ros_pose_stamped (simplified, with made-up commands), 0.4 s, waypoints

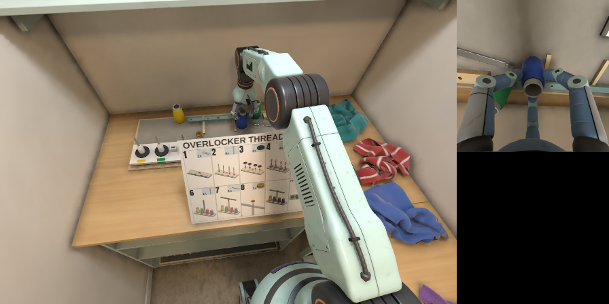R 679 59 85, 0 1 -100, 43 90 1, 39, tips 0 -28 147, 24 14 147, -24 13 147. Base. Camera 41 201 707, 58 -7 -81, -12 -99 0
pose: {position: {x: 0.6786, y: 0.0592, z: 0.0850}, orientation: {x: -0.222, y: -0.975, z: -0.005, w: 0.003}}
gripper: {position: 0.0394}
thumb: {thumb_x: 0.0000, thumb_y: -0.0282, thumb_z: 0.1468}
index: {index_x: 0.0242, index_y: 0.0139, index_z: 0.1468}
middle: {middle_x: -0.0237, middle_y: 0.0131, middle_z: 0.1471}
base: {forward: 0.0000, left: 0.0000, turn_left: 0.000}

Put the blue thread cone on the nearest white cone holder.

gripper: {position: 0.0210}
thumb: {thumb_x: 0.0000, thumb_y: -0.0180, thumb_z: 0.1439}
index: {index_x: 0.0119, index_y: 0.0073, index_z: 0.1423}
middle: {middle_x: -0.0109, middle_y: 0.0063, middle_z: 0.1417}
base: {forward: 0.0000, left: 0.0002, turn_left: 0.000}
